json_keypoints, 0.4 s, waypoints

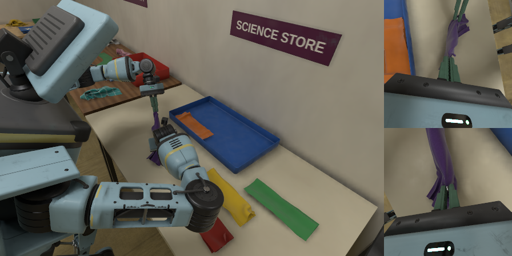R 492 -33 50, 25 53 -81, 91 -42 0, 7. L 576 133 135, -23 -55 -80, -92 39 0, 2. Base. Camera 119 -638 714, 53 58 -62, 75 -66 2
{"right": {"points": [462.6, -96.2, 147.4, 479.9, -27.2, 49.8, 504.2, -38.5, 49.8]}, "left": {"points": [604.0, 198.8, 230.8, 566.5, 136.8, 134.5, 586.3, 128.5, 134.5]}, "base": [0.0, 0.0, 0.000]}

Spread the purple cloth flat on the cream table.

{"right": {"points": [462.5, -96.1, 147.8, 480.9, -27.7, 50.1, 503.2, -38.2, 50.1]}, "left": {"points": [587.2, 169.5, 269.4, 557.3, 113.0, 167.3, 576.2, 106.4, 167.4]}}
